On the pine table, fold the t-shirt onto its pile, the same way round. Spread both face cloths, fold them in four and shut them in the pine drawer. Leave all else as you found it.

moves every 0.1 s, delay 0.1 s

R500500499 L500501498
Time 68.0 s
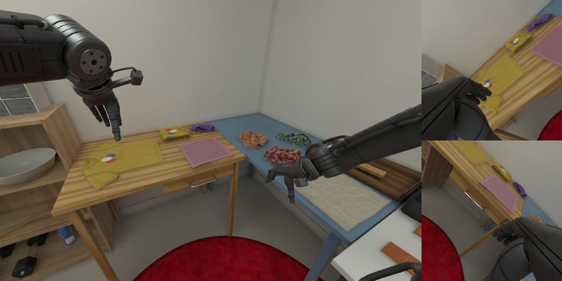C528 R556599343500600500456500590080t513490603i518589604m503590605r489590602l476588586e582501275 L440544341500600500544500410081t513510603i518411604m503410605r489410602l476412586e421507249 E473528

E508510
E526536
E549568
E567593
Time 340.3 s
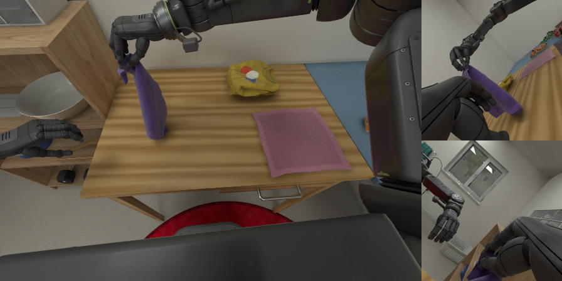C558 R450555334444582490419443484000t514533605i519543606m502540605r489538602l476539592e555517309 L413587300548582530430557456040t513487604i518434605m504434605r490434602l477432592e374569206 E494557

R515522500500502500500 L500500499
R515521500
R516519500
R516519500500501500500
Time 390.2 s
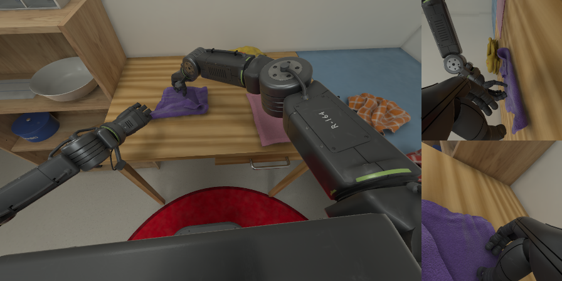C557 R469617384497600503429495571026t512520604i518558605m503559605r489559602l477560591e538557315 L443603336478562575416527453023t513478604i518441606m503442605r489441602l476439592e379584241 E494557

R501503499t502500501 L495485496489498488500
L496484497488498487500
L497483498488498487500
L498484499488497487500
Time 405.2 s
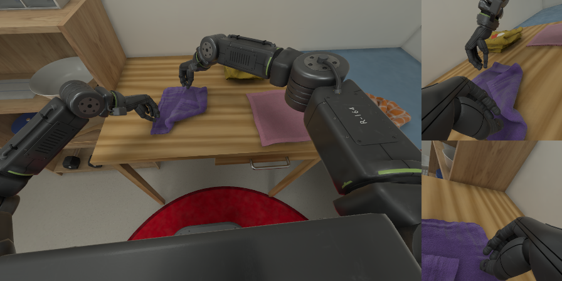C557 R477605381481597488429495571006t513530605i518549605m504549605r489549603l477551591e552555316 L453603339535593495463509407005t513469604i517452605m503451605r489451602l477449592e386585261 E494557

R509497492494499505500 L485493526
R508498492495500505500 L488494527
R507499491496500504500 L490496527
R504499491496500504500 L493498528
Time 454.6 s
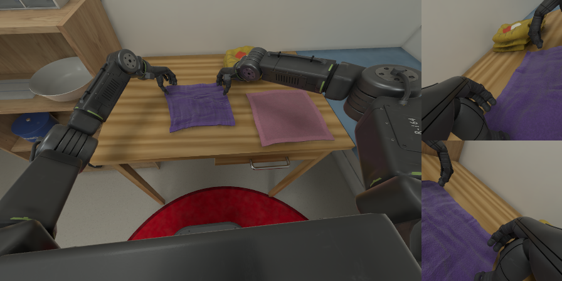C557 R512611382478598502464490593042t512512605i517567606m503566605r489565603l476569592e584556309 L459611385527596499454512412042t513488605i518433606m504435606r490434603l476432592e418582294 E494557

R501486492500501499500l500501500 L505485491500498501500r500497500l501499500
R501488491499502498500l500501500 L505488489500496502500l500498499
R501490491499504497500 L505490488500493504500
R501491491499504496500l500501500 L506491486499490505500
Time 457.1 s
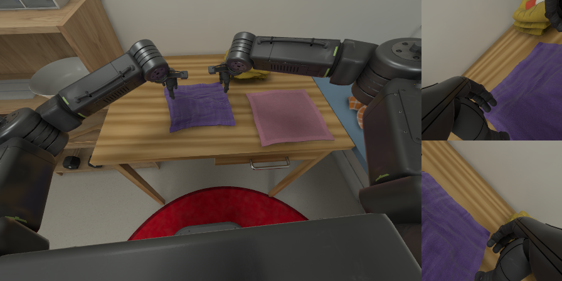C557 R512600374498600501484499599034t512516604i517563606m503562605r489563602l477565592e581546310 L467600365501600501501501400036t513486605i518436606m504438606r490438602l477436592e408569293 E494557

R489502517502494504500t500510500i500488500m500492500r500489500l500489500 L505502481501506496500t500489500i500512500m500506500r500506500l500510500e486487494
R488503517503494504500t500509500i500493500m500494500r500494500l500495500 L506502481501507497500t500489500i500507500m500506500r500506500l500505500e487491493
R487502516503494504500t500503500r500497500l500495500 L507502481500507496500t500495499i500504499l500503500e489492494
R487503515503493504500i500498500m500499500 L507503482500507497500m500502499e490494494
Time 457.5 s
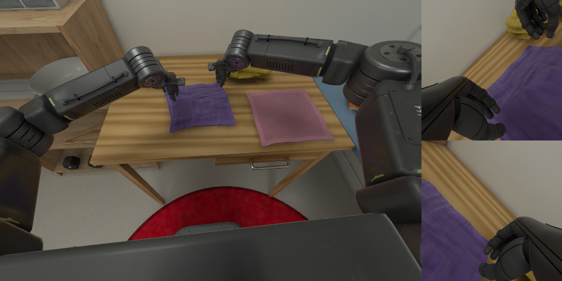C557 R509601379494600502477497597011t512527605i517550606m503551605r489550602l477554592e578548312 L468600360505600502495502400012t513474605i518450606m504449606r490448602l477448592e403566291 E494557

R487503514502493503500t501505498i500496498m500497499l500497500 L508503484501507497500t500498500m500501500
R487504513502494503500t500502500i500499500m500499500 L509503485501506498500t500498500
R487504511502494503500i500501500 L509504486501506498500
R487504509502494503500 L509504487501506498500
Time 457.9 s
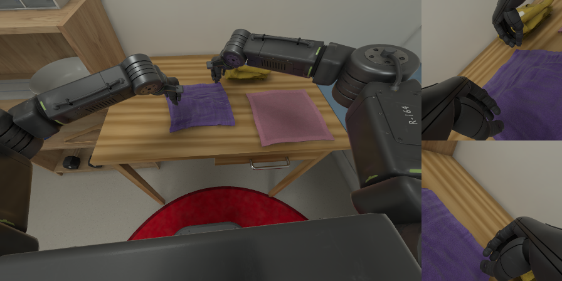C557 R504601385490599504470493595004t513531604i517546605m503548605r489550602l477551592e574550313 L471601354508600502487503401007t513471605i518452605m504451606r490450602l477449592e400565289 E494557

R487504507502494502500 L510504488501507498500m500500499
R486504505502494501500 L511504488501507499500
R485504505503493501500 L513504489501507499500
R484505504503493501500 L515505490501507499500
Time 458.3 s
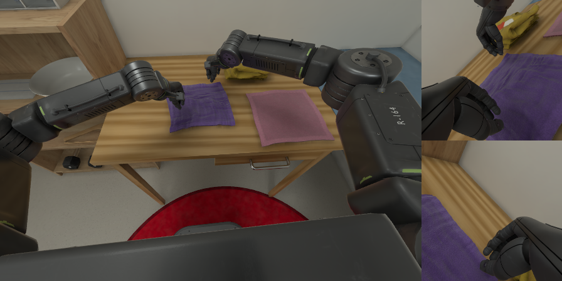C557 R500603388487599505464491593006t512530605i517549605m503548605r489550602l477551592e570552314 L474602350511599503480505402006t513470604i518452605m504451605r490450602l477449592e399566288 E494557

R483506503502493501500 L518506491502507499500
R481507502502493501500 L520507491502507499500
R481507502502493501500 L521507491502507499500
R481507502502493501500 L522508491502507500500
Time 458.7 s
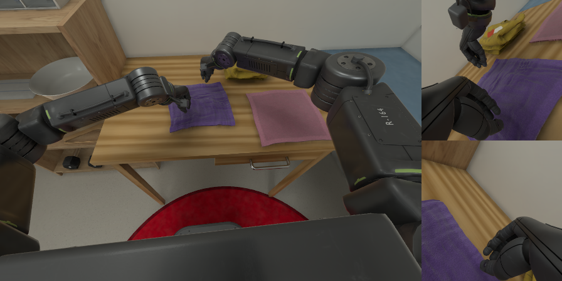C557 R494604389486599506456488589006t512530605i517549605m503548605r489550602l477551592e566554315 L480604348512599504472507404006t513470604i518452605m504451605r490450602l477449592e400568288 E494557

R482508502502493501500 L522509493502507500500
R483509501501494501500 L522509494502506500500
R485510500501495501500 L519510495501505499500
R486511499501496501500 L517510496501504499500
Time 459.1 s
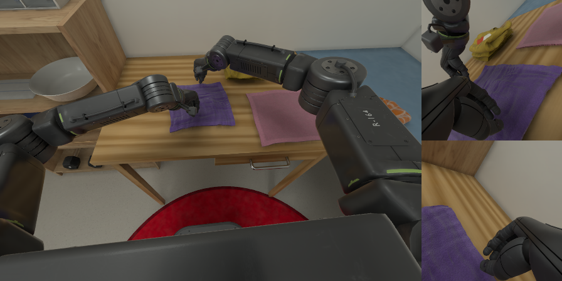C557 R488607390485599507449486585006t512530605i517549605m503548605r489550602l477551592e560557316 L487607345512599505465509407006t513470604i518452605m504451605r490450602l477449592e404570290 E494557

R489512499 L513512497
R491512498 L511513498
R494514498 L508514499
R495514498 L505514499
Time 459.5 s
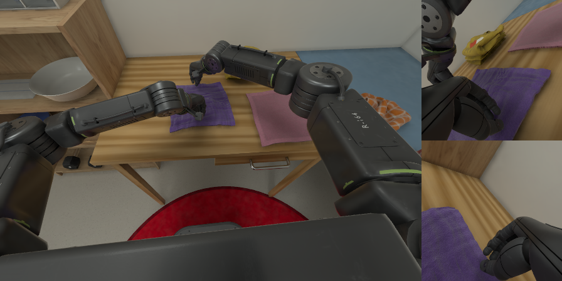C557 R484610391484598507447486583006t512530605i517549605m503548605r489550602l477551592e556560316 L491610344513599505462510408006t513470604i518452605m504451605r490450602l477449592e407573291 E494557

R498512499e493503500 L503513499
R499510499 L502510499
hold
hold
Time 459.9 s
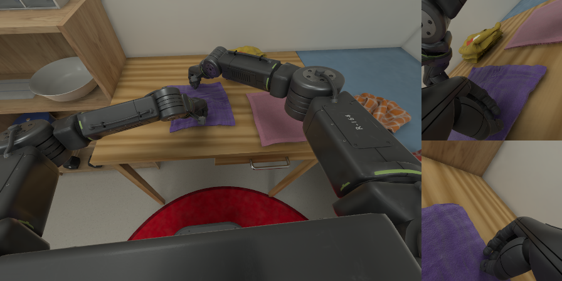C557 R483614390484598507447485583006t512530605i517549605m503548605r489550602l477551592e554561316 L493614344513599505462510408006t513470604i518452605m504451605r490450602l477449592e408575291 E494557

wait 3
R500501499
R500502499
hold
hold
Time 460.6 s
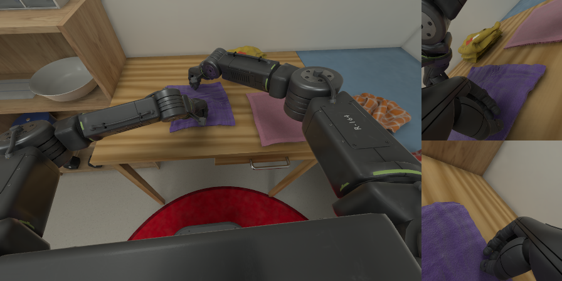C557 R483615391484598507447485583006t512530605i517549605m503548605r489550602l477551592e554562316 L493615344513599505462510408006t513470604i518452605m504451605r490450602l477449592e408575291 E494557

R500501498
R500502498
hold
R500502499
hold
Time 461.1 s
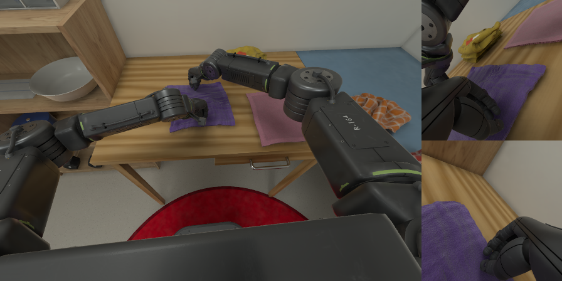C557 R482616391484598507447485583006t512530605i517549605m503548605r489550602l477551592e554562315 L493615345513599505462510408006t513470604i518452605m504451605r490450602l477449592e408575291 E494557

hold
R500501498
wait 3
R500501499t501500500 L500502499
R500502499
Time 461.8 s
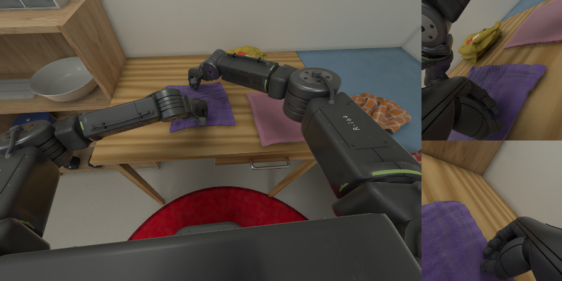C557 R482616391484598507447485583006t512530605i517549605m503548605r489550602l477551592e554562315 L493615345513599505462510408006t513470604i518452605m504451605r490450602l477449592e408575291 E494557

L501503499
L501503500
R500502499 L501504500
hold
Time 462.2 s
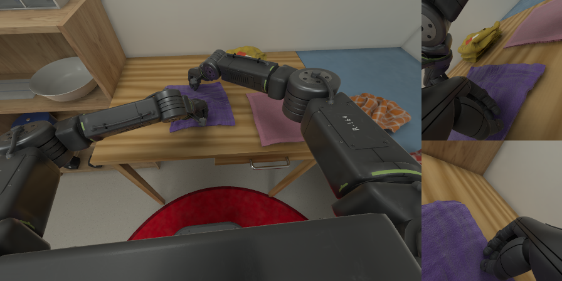C557 R482616391484598507447485583005t513530604i517549605m503548605r489550602l477551592e553562316 L493615345513599505462510408006t513470604i518452605m504451605r490450602l477449592e408576291 E494557

R500503499 L500504499
hold
Rt501499500 L501504499
hold
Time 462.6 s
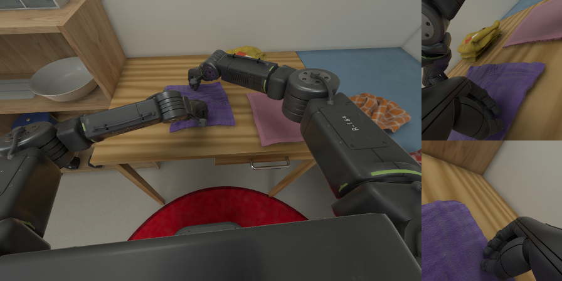C557 R482616391484598507447485583005t513531604i517549605m503548605r489550602l477551592e553562316 L493616345513599505462510408006t513470604i518452605m504451605r490450602l477449592e408576291 E494557

Rm500501500 L501504499
hold
L499504498
Rt500498501 L499503497
L498503495m500500501
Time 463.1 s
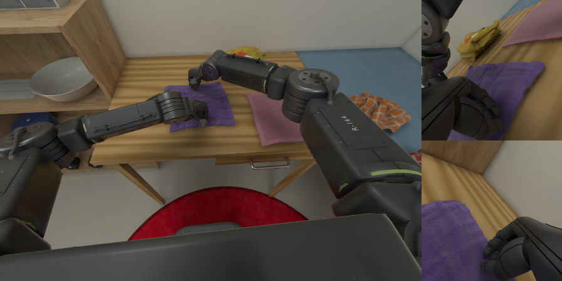C557 R482617391484598507447485583005t513531604i517549605m503549605r489550602l477551592e553563316 L493617345513599505462510408005t512469604i518452605m504451605r490450602l477449592e408577291 E494557

L498502494t500502501
L498503493t500503501
L498503493t500504501
L498503493t500504501m500501500
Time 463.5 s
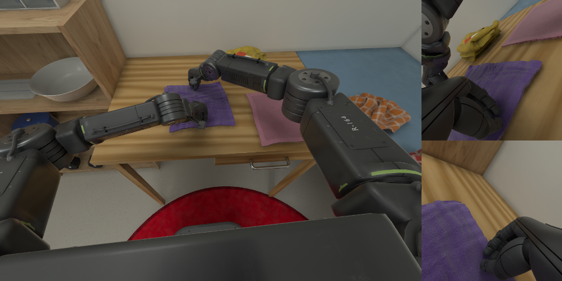C557 R482617391484598507447485583005t512531604i517549605m503549605r489550602l477551592e553563316 L493617343513599505462510408004t513468604i518452605m504451606r490450602l477449592e407577290 E494557

L498503493t500505501
Rt501497501 L497503493
L497504493
L497504493t500505502
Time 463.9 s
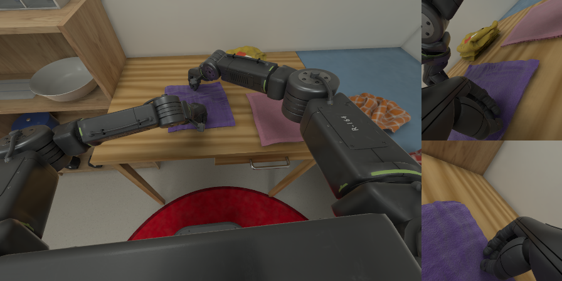C557 R482616391484598507447485583005t512531604i517549605m503549605r489550602l477551592e553563316 L492617341513599506461510408004t513469604i518452605m504451605r490450602l477449592e406577290 E494557

L497503493m499500500
L497503493
L498504493t499506501
L498504494
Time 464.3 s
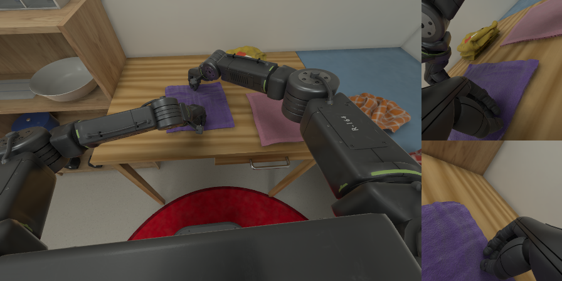C557 R482616391484598507447485583005t513531605i517549605m503549605r489550602l477551592e553563316 L491617340513599506462510408004t513468605i518452605m503451605r490450602l477449592e405577289 E494557

Lt499507501
Rt501496500 L499503497
Lm501501499
hold
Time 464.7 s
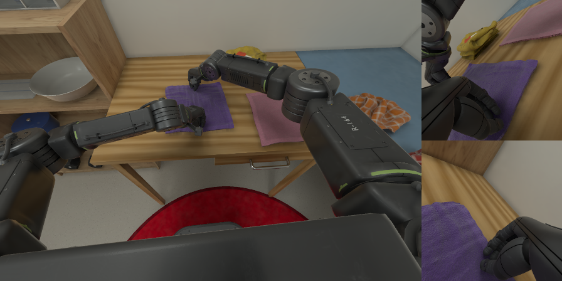C557 R482616391484598507447485583006t513531604i517549605m503549605r489550602l477551592e553563316 L491617338513599505461510408005t513469604i518452605m503451605r490450602l477449592e404578288 E494557

Lt499507501
Rt500497501i500499500r500498500l500498500
Rt501504499i500496499m500498499r500494500l500494500
Rt501510497i500493498m500497499 Lm500500501
Rt501513495i500493497m500496498 L499502498t500499500i499501500r500505500l500504500
R500500499t501509497m500497499r500497499l500498500 L500501498t501492498i499504499m500501500l500505500
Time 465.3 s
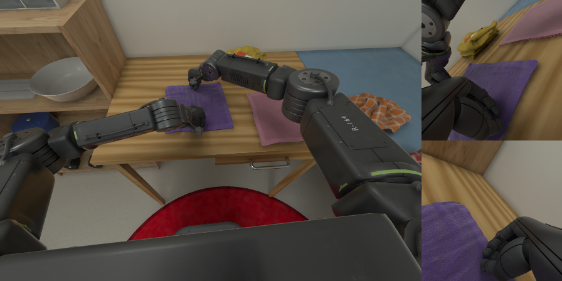C557 R482617391484598507447485583004t513531604i517547605m503548605r489546603l476548592e553563316 L491617338513599505462510408006t513470604i518452605m504452605r490450602l477449592e404578288 E494557

R500497499t500504499i500498499m500499500 L500499498t501486495i499506498m500503498r500505500
R501494499t501501500l500499500 L500497499t501489496
R501494499t500500501i500499500 L500495499t500495498i500502499m500502499l500501500
R501495498t500493502i500504501m500503501r500507500l500504500 L500495499t500508502i501497501m500498501r500495500l500496500
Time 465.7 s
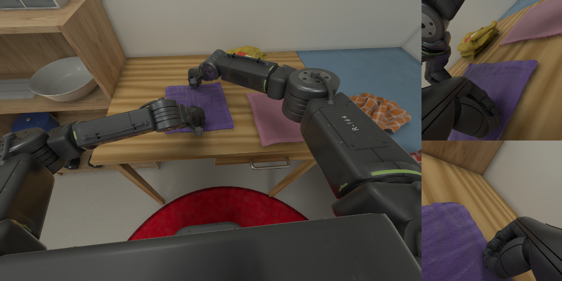C557 R482616391484598507447485583000t513537602i518545604m503545604r489543602l476545592e553562316 L491616338513599505462510408000t513462602i517454604m504454604r489455603l477454592e404577288 E494557

R500497498l501505500 Lt500508503
Li500498501l500495500
Rt500498501l500504500
hold
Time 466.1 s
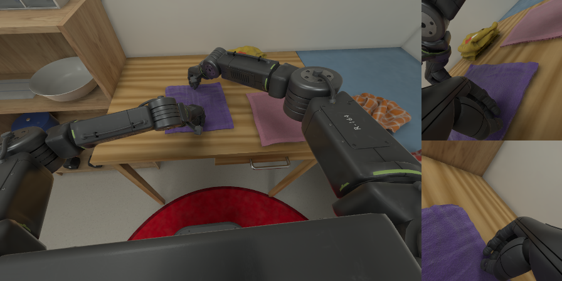C557 R482615391484598507447485583004t513531604i518548605m503548605r489548602l477548592e554562316 L491615338513599505462510408004t513468604i518452605m503452605r489452603l477451592e404577288 E494557

R501500498t500495500i500504500m500505500r500504500l500505500 L500500499t500504500i500496500m500496501r500496500l500496500
R503497498500501500500t500490500i500510500m500511500r500509500l500509500 L499498499500499500500t500509500i500490500m500490501r500492499l500491500
R505494498499502500500t500485500i500515500m500515500r500514500l499514500 L497494500500498500500t500514500i500485500m500487500r500490499l500487500
R508490497498503499500t500482500i500518500m500517500r500517500l500516500 L495490501500497500500t500517500i500483500m500486500r500487500l499484500
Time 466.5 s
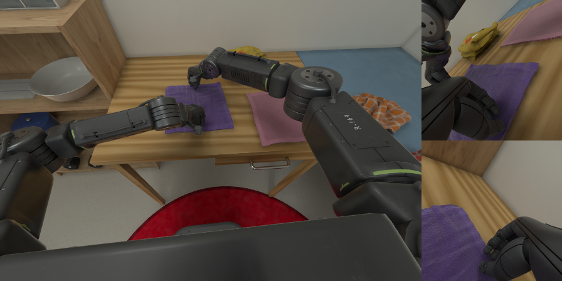C557 R482614391484598507447485583013t513526604i518552605m503552605r489553602l477554592e554561316 L490615338513599505462510408012t513473605i518448605m503448605r489447602l476446592e404577288 E494557

R510487496498504499500t500484500i500516500m500516500r501512501l500516500 L493487502500496500500t500517500i500484500m500485500r500485501l500486500
R514485495498506498500r500511500l501511499 L490485504500494500500m500487500r500487500l501491500
R516486494498507498500r500506500 L488485506500493501500r500491500
R518488492498507498500 L486488508500492501500l501498500
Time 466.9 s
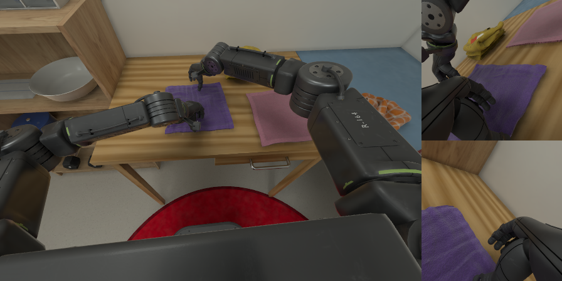C557 R485611390485599506450487585048t513509605i518570605m503570605r490569602l476572592e557558316 L489611338513599505465510407046t513490605i518430605m503433606r489433603l476429592e403575288 E494557

R519491490498507498500 L484492509500492502500m500499500r500498500l500498499
R520494489498507497500 L482494511500492502500
R521495487499507497500 L480495513500492503500
R521496485500507496500 L479496515500492503500
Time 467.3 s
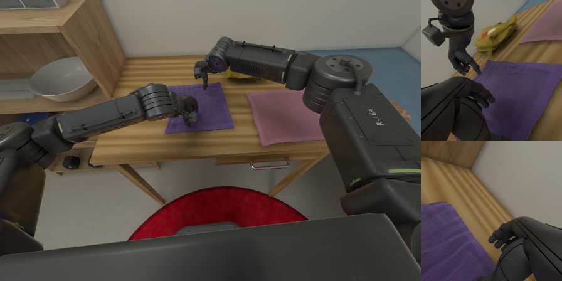C557 R491607387488599505457491590055t513506604i518573605m503573605r489573602l477575591e563555315 L483607342511599506474509404055t513495605i518427605m503427605r489427602l477427592e402573288 E494557

R521496484500507496500 L478497517500492504500e497488502
R521497483500506496500e519488496 L478497518500492504500e498483504
R521498482500506496500 L479497520499492505500e499480506
R520499481500507496500 L480498520499491504500e501483506
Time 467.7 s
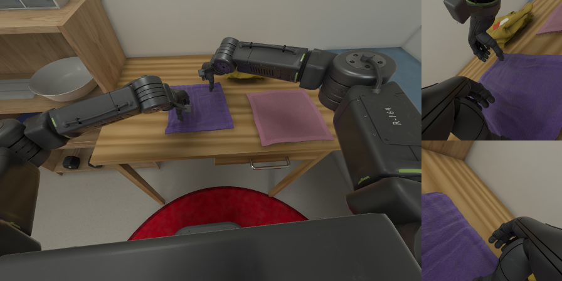C557 R498606383492600505464492593055t513506604i518573605m503573605r489573602l477575591e571552314 L476606347507600507483508402055t513495605i518427605m503427605r489426602l477428593e400570288 E494557

R519499481500507496500 L482498521499491504500e504482508
R517499481499508497500 L484499521499491503500e504480508
R515500481499508497500 L487500521499490503500e507478510
R513503482498508498500 L490503520498489502500e510481511
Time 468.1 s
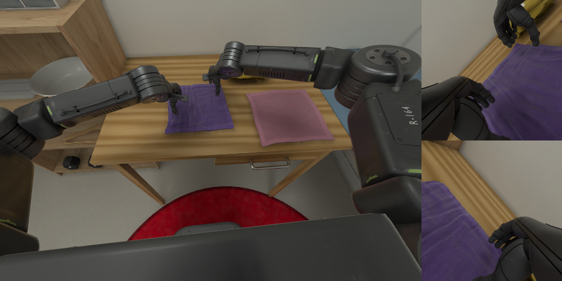C557 R504605377497600506470493595055t513506604i518573605m503573605r489573602l477575591e577549312 L470605354502600506491506401055t513495605i518427605m503427605r489426602l477428593e401564290 E494557

R511507482498508499500 L493506518498489501500e513490511
R509510484497508499500 L495510516498490500500e512496509
R507512486498507499500 L497512514498491500500e513503508
R504512489498506499500 L498511511499492500500e510502506
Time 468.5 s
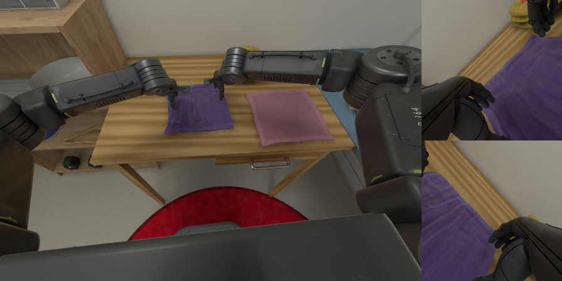C557 R509606371499600504480496598055t513506604i518573605m503573605r489573602l477575591e580549311 L467607361500600503504503400055t513495605i518427605m503427605r489426602l477428593e404560293 E494557

R503510491 L498509507499494500500e510503506
R502506494499503500500 L499506503
R501503497
hold
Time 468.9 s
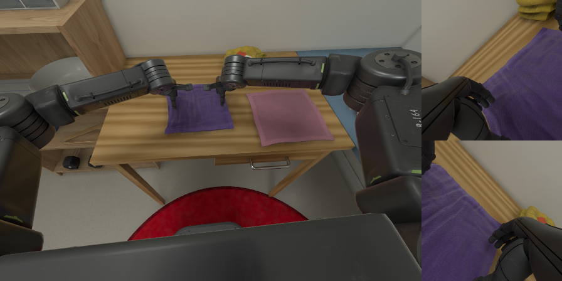C557 R510610368500600502485497599055t513506604i518573605m503573605r489573602l477575591e580550311 L466609364500600502511502401055t513495605i518427605m503427605r489426602l477428593e407561295 E494557

hold
R500502499 L500502499
R500505499 L500505499
R499508499 L500508499
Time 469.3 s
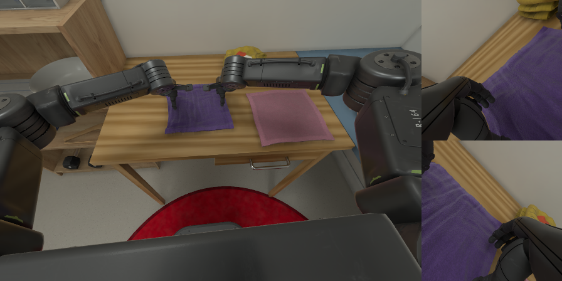C557 R510610368500600502487498599055t513506604i518573605m503573605r489573602l477575591e580551311 L466610364500600502512502401055t513495605i518427605m503427605r489426602l477428593e407561295 E494557

R499511499500499500500 L500510499
R499512499 L500512499501499500500
R499512499 L500512499
R499510499 L500511499
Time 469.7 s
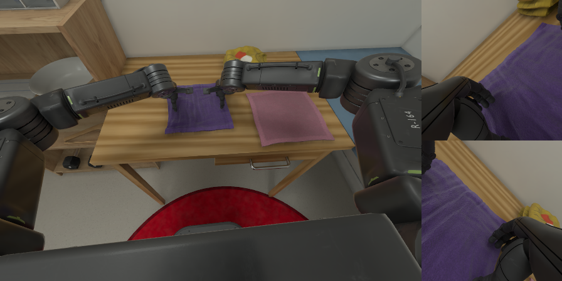C557 R510613368500600502486498599055t513506604i518573605m503573605r489573602l477575591e580552311 L466613364500600502512502401055t513495605i518427605m503427605r489426602l477428593e407562295 E494557

R500508499 L500508499
R500506499 L500505499
hold
hold
